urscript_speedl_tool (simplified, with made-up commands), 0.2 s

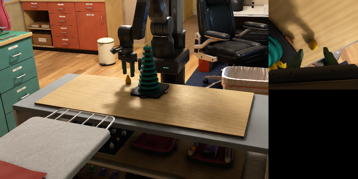R -60 590 1657, 0 100 0, -64 0 77, 56. Base. Camera 662, -2 38 92, 100 5 0

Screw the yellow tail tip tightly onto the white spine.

speedl(in_tool([0.024, 0.000, 0.112, 0.00, 0.00, 0.00]), a=5)
rq_move(125)
set_base([0.000, 0.000, 0.00])
